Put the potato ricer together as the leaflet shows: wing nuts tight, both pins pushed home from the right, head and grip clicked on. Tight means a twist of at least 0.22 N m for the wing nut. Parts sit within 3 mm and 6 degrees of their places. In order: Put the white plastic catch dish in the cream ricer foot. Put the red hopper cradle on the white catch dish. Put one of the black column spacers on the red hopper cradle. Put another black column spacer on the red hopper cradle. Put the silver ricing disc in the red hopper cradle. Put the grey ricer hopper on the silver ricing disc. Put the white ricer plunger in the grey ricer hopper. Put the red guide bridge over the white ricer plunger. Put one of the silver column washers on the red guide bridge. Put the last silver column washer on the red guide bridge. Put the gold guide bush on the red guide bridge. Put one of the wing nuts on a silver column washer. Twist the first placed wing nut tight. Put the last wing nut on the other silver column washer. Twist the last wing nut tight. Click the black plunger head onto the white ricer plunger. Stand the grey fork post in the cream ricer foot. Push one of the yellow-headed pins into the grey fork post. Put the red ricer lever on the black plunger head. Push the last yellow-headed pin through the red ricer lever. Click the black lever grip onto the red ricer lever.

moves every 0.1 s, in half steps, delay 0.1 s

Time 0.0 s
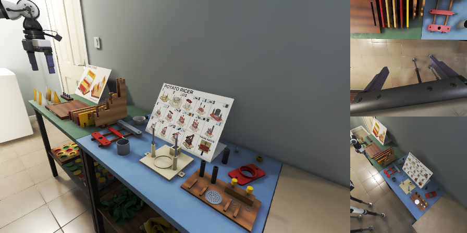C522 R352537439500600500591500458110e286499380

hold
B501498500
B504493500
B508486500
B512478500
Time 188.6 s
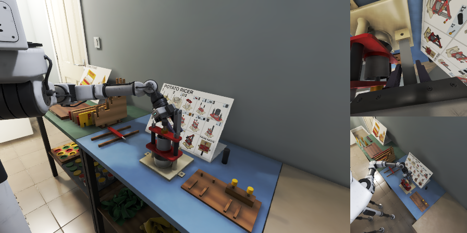C522 R504589408555571456562500578038e383556422

R485482511
R472464522501500498500
R461448531504502498494e467476494
R458430534515510493500e466464495
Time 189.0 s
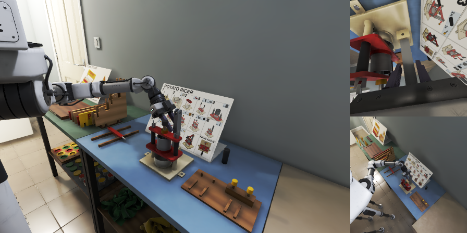C522 R499582412556571457562498578038e378553421

R461416531527520487500e472458497
R477406515537528482500e482454502
R494404498543532482500
R519420470546534484500
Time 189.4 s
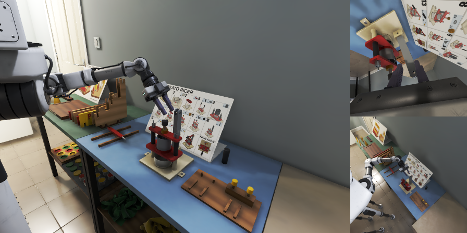C522 R494563415557574465574473562032e374543422

R540442448548536485500
R555470431548536485500
R562492424548536485500e556462521
R565512424548538488500e568464522
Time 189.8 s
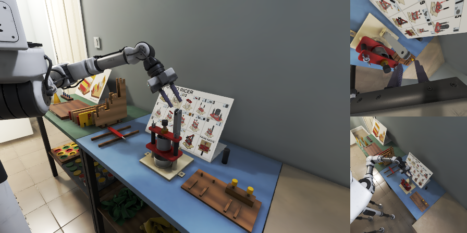C522 R502555404557578476581451532032e381537425

R565524424547538490500e578466519
R564534425547538492500e584466516
R561540428546538494500e593464511
R562544431548538495500
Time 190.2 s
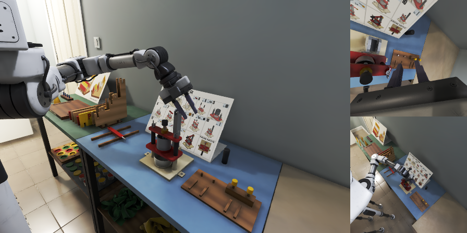C522 R516561388557581488580442489032e398529429

R559548432547538497500
R559552432546538498500
R558554436546536501500e619470482
R557558438545536503500e620474473
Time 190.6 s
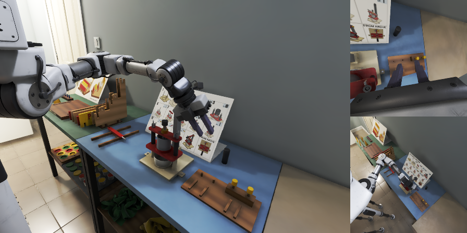C522 R531573372557582502569454444032e427521428

R556560439544536504500e619480465
R555564441543536506500e618488457
R553566447541534508500e615494447
R549568456539532508500e600500446
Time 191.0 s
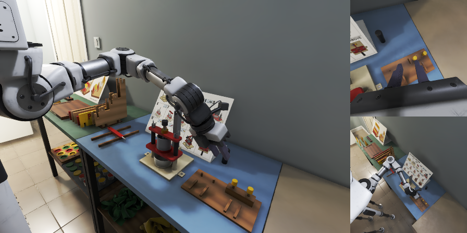C522 R541585361555583512554475420032e446519421

R542564469536530509500e582504451
R529546487527524507500e552502466
R518528498516514504500
R508514503509506501500
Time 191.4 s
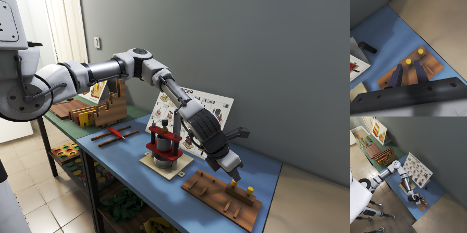C522 R549597356554582521537499407032e465519411

hold
hold
hold
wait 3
R503506502
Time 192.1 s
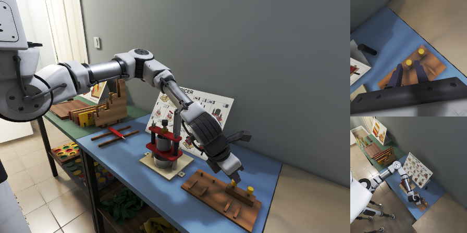C522 R550598356554582521537500407032e465519410

R509516504
R515524506
R518528506
R515524506
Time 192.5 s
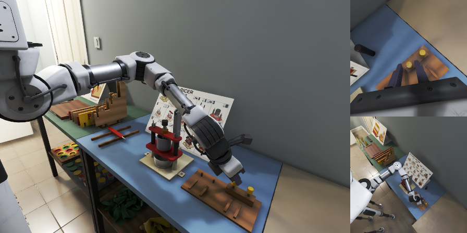C522 R552602357554582521537500407032e467523410

R512518504
R506510502
hold
hold
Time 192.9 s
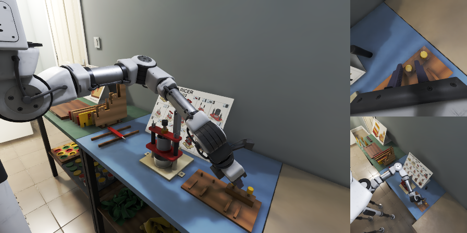C522 R554605358554582521537500407032e467525409

R500500500500500500468
hold
hold
hold
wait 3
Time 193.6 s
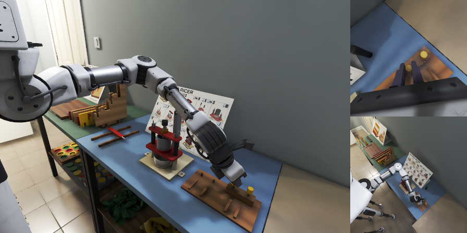C522 R554605358554582521537500407016e467525409

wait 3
R500486500e497484500
R500472500e494474501
R499458502504502508500e498460496
R494452505510506517500
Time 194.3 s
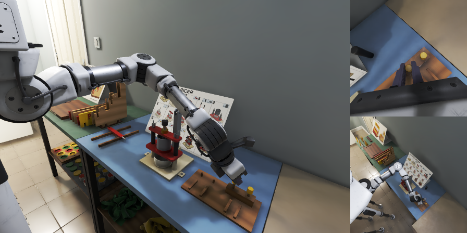C522 R554601358553582521536501407016e467520409

R484462518519514531500
R471484533526520543500
R463502545527524551500e514464478
R459516550525524555500e518480478
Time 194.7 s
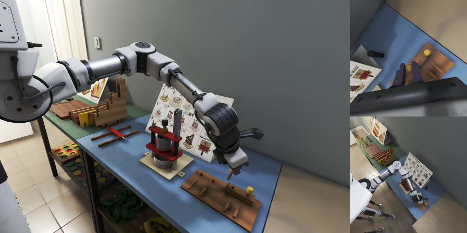C522 R549595363535589529523522405016e469511405

R458522551521524557500e518494481
R458526548517524559500e521504481
R461526548512526558500
R460526545510526559500
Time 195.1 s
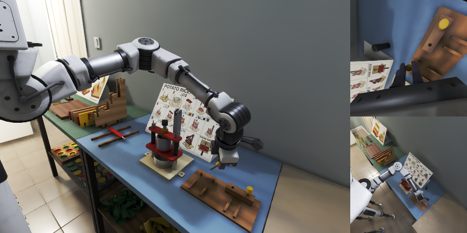C522 R541599373503592538493538408016e473511401

R460526545507526559500
R460524545502524558500
R460526545498522560500e525530479
R461526544496522561500
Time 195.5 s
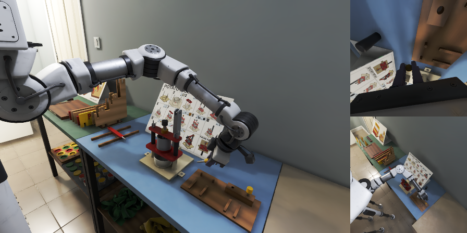C522 R533604382475587543464533413016e477517399

R460526542493520561500
R458528541490518559500
R460524538487516555500
R461518534487512549500
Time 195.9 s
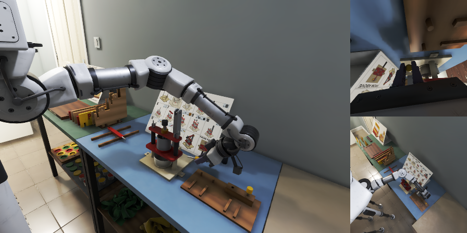C522 R523611392443569544441503419016e483529394

R470510525489508536500
R478504516494504523500e504514495
R490500507497502510500e506500495
Re502496497
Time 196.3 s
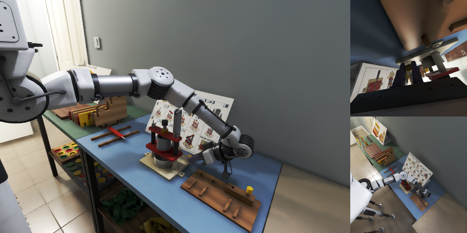C522 R517612397430557543439483423016e484533393

hold
hold
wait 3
R495500504500500503500
R489500509
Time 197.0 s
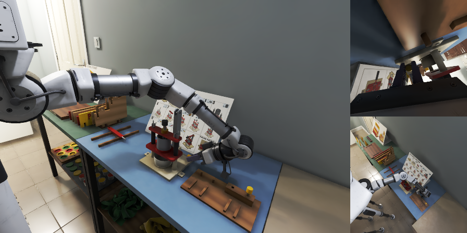C522 R517612397430557543439483423016e484533392

R487500511
R489500509
R489500509
R486500509
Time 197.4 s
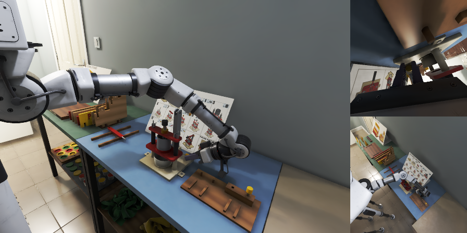C522 R515612399429556543439482423016e482532395

R478500516
R471500523
R471500523
R478500516
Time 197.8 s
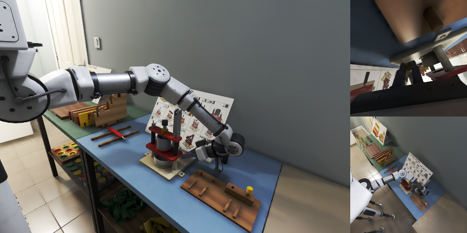C522 R510612402429556543439482423016e478530400

R486500512
R491500509
R495500504
hold
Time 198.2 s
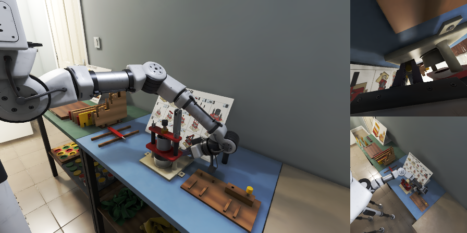C522 R507612405429556543439482423016e476530401

hold
R496500502502500501510
hold
hold
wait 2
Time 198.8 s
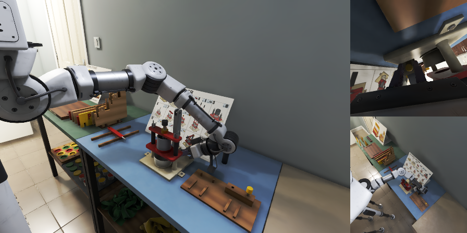C522 R507612405429556543439483423027e476530402

R500500500
Re502496497
hold
hold
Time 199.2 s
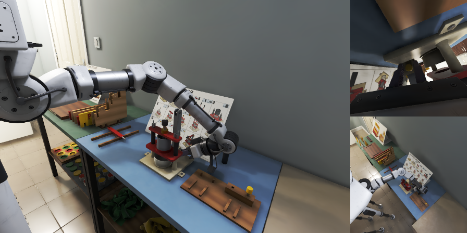C522 R507612405429556543439483423026e477529401

hold
R509492494
R522482486
R542466473
R559454463500500500508e532488459
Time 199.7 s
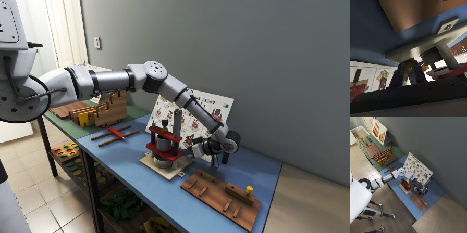C522 R510610403429556543439483423026e479529398

R572444455e544476438
R578438453e549466422
R578436453504496495500e550464413
R574432455509490487500e541464419
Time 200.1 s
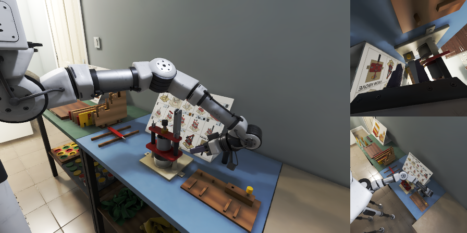C522 R525598394429556543439483422034e489523383

R553420467518480476500e516446450
R524408483526472467500e491426489
R486406505529466464500e460404528
R454412523526464464500
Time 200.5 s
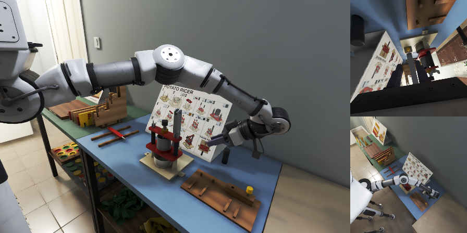C522 R534580388434563541451506413034e488508379

R434424536525464466500e417406571
R424434541523464468500e407424578
R417444544522462469500e398444584
R413450548522462469500e389452578
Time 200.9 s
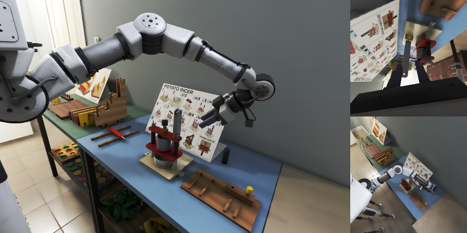C522 R521565395441572536480531407034e469491394

R411458552519460470500e385466575
R409462551519458470500e379482573
R407468551519458470500e374500572
R407474551518456471500e372512565
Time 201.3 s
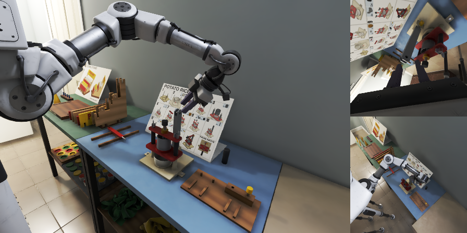C522 R504557404447579532511544411034e451486406

R405478553515454472500e370516554
R405482553515454472500e369512538
R405490553515454472500
R405496553514452473500e370510512
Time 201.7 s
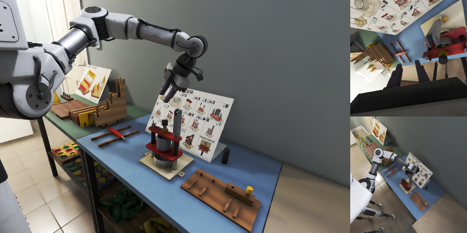C522 R482551416457587526553547429034e416488418

R405502553513452475500e371526508
R405508553510452475500
R405514553510450475500
R407520551508450476500
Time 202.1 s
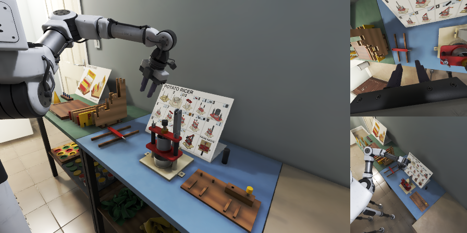C522 R462552428467592520582539458034e388493417

R409530551506450477500e389522469
R412538550506450477500e397526465
R414546547505450479500e407534465
R418554545502450480500e414542465
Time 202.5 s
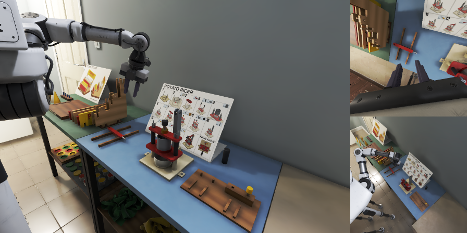C522 R445558437475596515596527488034e371497412

R425566542501450481500e425546468
R430574539501450481500
R438582534500450483500
R445590532499452484500
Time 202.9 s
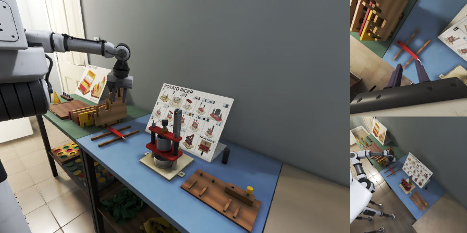C522 R429571446485598509596513525034e354507406

R455596524499454484500e464560481
R464600519498454486500e473558486
R475598514497458488500e480558490
R486590509495462489500
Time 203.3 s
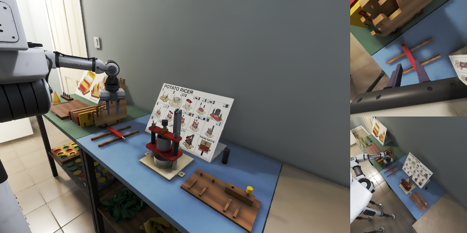C522 R418594451495600503580503560034e346523401

R492568504497470490500
R497544500499480494500
R500520500500490497500
hold
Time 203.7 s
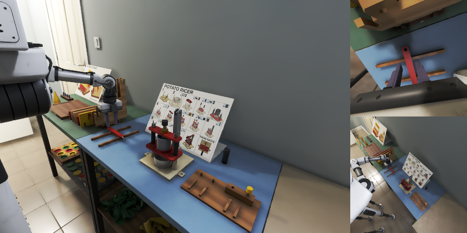C522 R416606452500600500568500573034e344530401

hold
hold
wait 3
R500508500
R501516498
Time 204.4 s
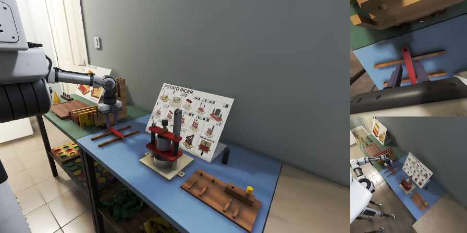C522 R416607452500600500567500574034e344531401

R501528498
R498532499
R497530500
R500522500e501504506
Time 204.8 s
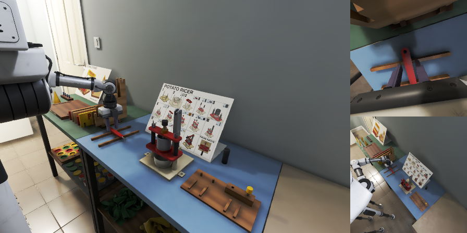C522 R416613452500600500567500574034e344535401

hold
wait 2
R500500500500500500466
hold
hold
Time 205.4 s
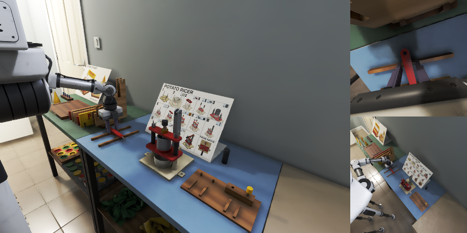C522 R416615452500600500567500574034e345534401

hold
hold
hold
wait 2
R500488500
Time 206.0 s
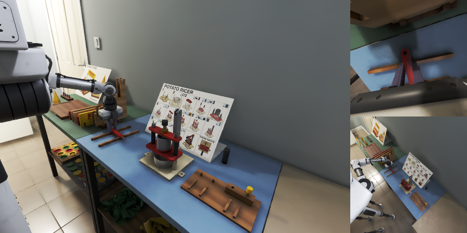C522 R417615452500600500567500574019e345535401

R503472500498502499500
R517450490493516490500
R535436476485530479500
R557430462483538473500
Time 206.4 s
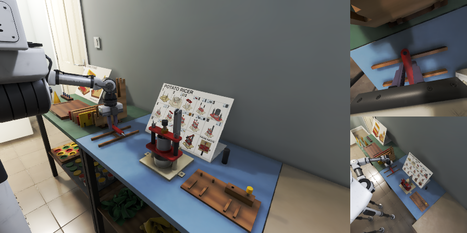C522 R420606450507600495575498567019e344533400

R574434452482540467500
R585438448483540466500e509520509
R586440446485540462500e513524512
R587440444489540460500e515530513
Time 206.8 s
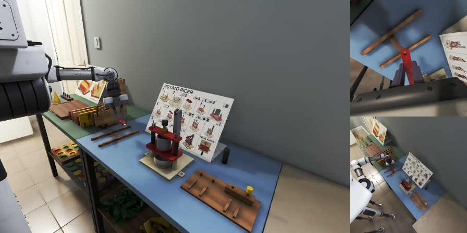C522 R437592439527594479589484543019e346536402

R587442444490538459500e517540514
R587440444492538457500e523546516
R587440444493536455500e526552516
R587440444495534452500e533558516
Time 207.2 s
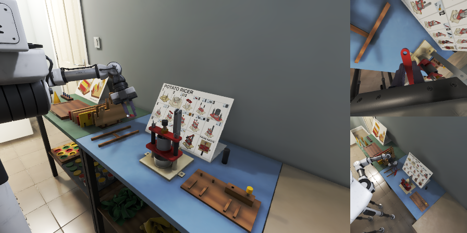C522 R453581429544583465590461522019e349543405

R587440444498532452500e536560516
R589440446499530450500e544562517
R587442444502528450500e546560516
R586442446503526448500e551562515
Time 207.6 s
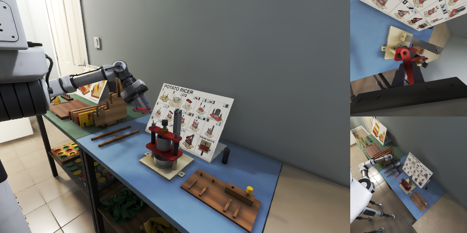C522 R474567416562561451570429501019e359558409

R586442446503522448500e557560514
R587444447504520446500
R585452448506516447500
R568476458507512453500
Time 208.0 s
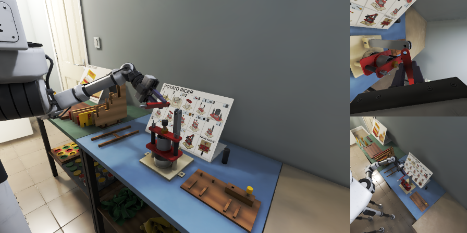C522 R490556406572540443542410490019e368568411

R544500470506510460500
R522516486503506475500
R507522497e504526484
R500514500e496508492
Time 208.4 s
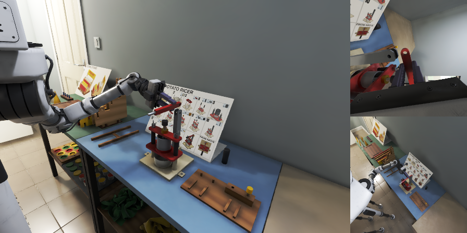C522 R499557401576524440519403485019e378581408

R498506499500500500500e494500498
hold
hold
hold
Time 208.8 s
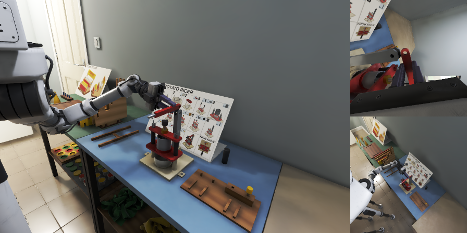C522 R498558401576524440519403485019e377582407

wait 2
R500502500
R502506501499498502500
R502506501
R500506500
R501504498
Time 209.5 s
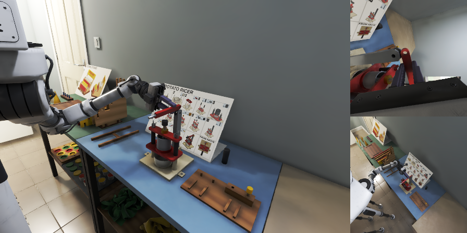C522 R499559401576524440520403486019e377583407

R502502497
R505500496
R504500498498500499500
R501502498498500496500
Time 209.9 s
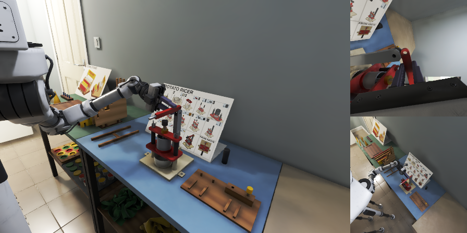C522 R499560400576524440520403486019e377583407

R499504502493500493500
R497506500488500486500
R496508502484500481500
R496508502484500478500
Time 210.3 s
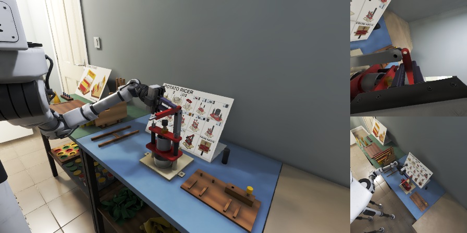C522 R499561400578515439512401492019e379591401

R498510503485500479500
R499514502489502487500
R500516500
R500514500
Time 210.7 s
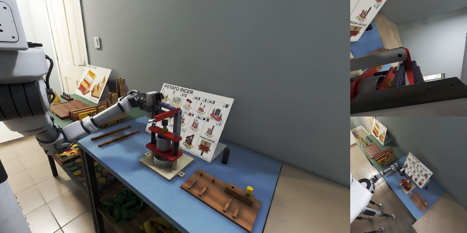C522 R498563401578500438500400501019e381599394

R500510500
R500506500e496498499
Re494496501
hold
